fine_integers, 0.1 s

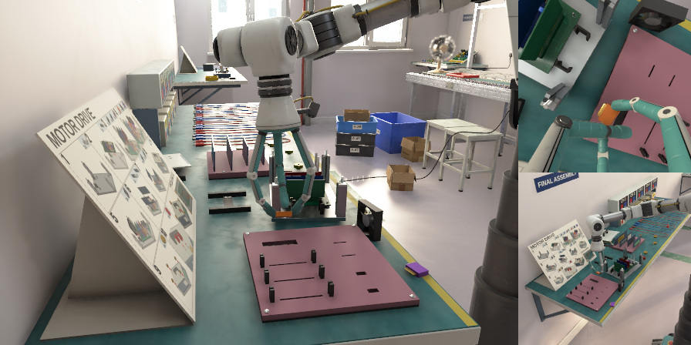R 561 -35 60, -5 10 -99, 26 96 9, 37, tips 0 34 176, 17 8 200, -21 9 200. Base. Camera 799 614 361, -27 -91 -32, -96 29 -1
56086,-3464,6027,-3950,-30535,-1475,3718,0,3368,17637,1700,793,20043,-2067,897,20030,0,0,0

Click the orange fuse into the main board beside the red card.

52426,-886,6488,-3381,-30295,-5503,2212,0,3362,17580,935,741,19869,-1289,795,19840,-3,-9,-1
